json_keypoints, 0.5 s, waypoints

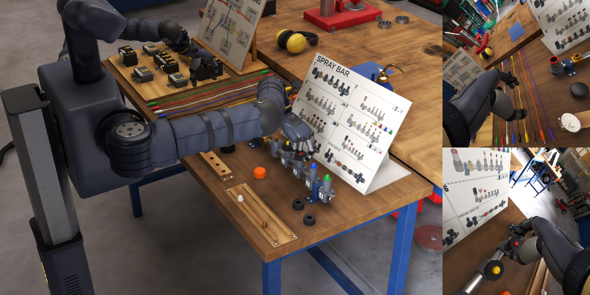R 618 -80 956, 1 0 -100, 32 -95 1, 28, tips 13 24 125, 24 66 126, 6 68 126, -10 43 56, -22 42 51. L 496 328 1061, 0 0 -100, -98 -18 0, 60, tips 15 -9 124, 24 -84 125, 6 -85 126, -10 -40 66, -21 -39 60. Base. Camera -231 -1348 1985, 35 76 -55, 89 -45 -5
{"right": {"points": [616.2, -79.0, 1076.4, 609.9, -57.0, 956.3, 625.3, -102.1, 956.6], "thumb": [13.4, 24.3, 124.7], "index": [23.9, 66.4, 125.9], "middle": [6.4, 67.5, 125.5], "ring": [-10.1, 43.1, 55.8], "little": [-21.9, 42.0, 51.3]}, "left": {"points": [496.0, 328.4, 1181.4, 456.9, 320.9, 1061.3, 535.9, 335.6, 1061.5], "thumb": [14.7, -9.0, 124.4], "index": [23.9, -84.0, 125.4], "middle": [5.9, -84.6, 125.5], "ring": [-10.3, -40.2, 66.2], "little": [-21.2, -39.5, 59.8]}, "base": [0.0, 0.0, 0.000]}

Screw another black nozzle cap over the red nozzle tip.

{"right": {"points": [617.8, -79.6, 1074.4, 590.7, -71.8, 954.5, 644.5, -87.2, 954.4], "thumb": [13.9, 20.4, 124.7], "index": [23.9, 71.1, 125.9], "middle": [6.4, 71.7, 125.7], "ring": [-10.2, 43.4, 55.6], "little": [-21.4, 41.4, 51.5]}, "left": {"points": [496.3, 328.4, 1181.1, 456.6, 320.6, 1061.2, 535.4, 334.8, 1060.9], "index": [23.9, -84.2, 125.4], "middle": [5.9, -84.7, 125.5], "ring": [-10.3, -40.2, 66.1], "little": [-21.7, -39.3, 59.2]}, "base": [0.4, 0.0, 0.000]}
